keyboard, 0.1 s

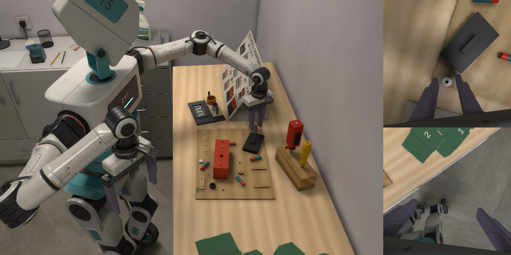R -179 792 664, 0 100 0, -65 0 -76, 128. L 262 1048 1265, 0 100 0, -89 0 -45, 36. Base. Camera 1094, -2 64 77, 100 3 0

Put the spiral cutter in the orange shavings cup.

L> x27
